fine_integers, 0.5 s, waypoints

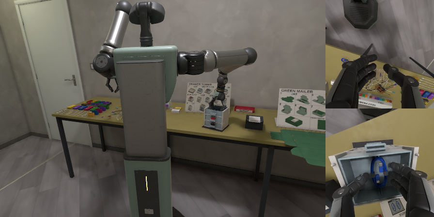R 515 -426 140, 7 12 -99, 51 85 14, 49, tips 0 -34 145, 23 32 147, 0 33 147, -23 33 147. L 398 332 334, 0 1 -100, -1 100 1, 15, tips 0 17 144, 23 -15 146, 0 -16 146, -23 -15 146. Base. Camera -966 -206 659, 94 13 -32, 12 -99 -4
51493,-42564,13998,8240,29862,2095,4858,0,-3358,14453,2303,3227,14655,0,3270,14668,-2303,3256,14656,39826,33162,33439,-179,31365,133,1535,0,1746,14438,2303,-1515,14630,0,-1559,14619,-2303,-1529,14634,0,0,0

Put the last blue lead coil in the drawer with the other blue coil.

51566,-42587,14340,8174,29475,3557,4848,0,-3412,14466,2303,3226,14657,0,3289,14668,-2303,3245,14658,39833,33155,33440,-177,31367,143,1595,0,1758,14434,2303,-1526,14626,0,-1570,14614,-2303,-1611,14642,8,-8,0
